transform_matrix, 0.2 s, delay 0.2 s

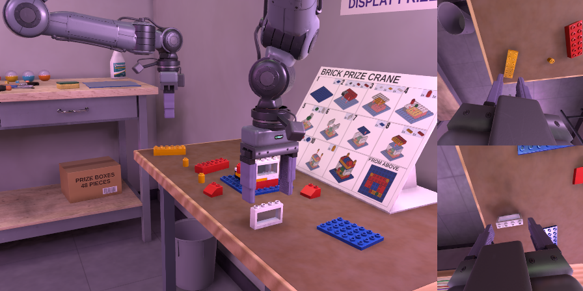R 365 -201 66, 0 0 -100, 94 33 0, 75. L 218 311 126, 0 0 -100, -3 -100 0, 30. Base. Camera 148 -866 332, 18 95 -25, 98 -18 1
right matrix: -0.332 0.943 0.001 0.365 0.943 0.332 -0.003 -0.201 -0.003 0.000 -1.000 0.066; gripper: 0.075
left matrix: 0.999 -0.033 0.002 0.218 -0.033 -0.999 0.001 0.311 0.002 -0.001 -1.000 0.126; gripper: 0.030
base: 0.000 0.000 0.000

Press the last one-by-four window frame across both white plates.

right matrix: -0.331 0.944 0.001 0.364 0.944 0.331 -0.003 -0.204 -0.004 0.000 -1.000 0.066
left matrix: 0.999 -0.033 0.002 0.218 -0.033 -0.999 0.002 0.312 0.002 -0.002 -1.000 0.127
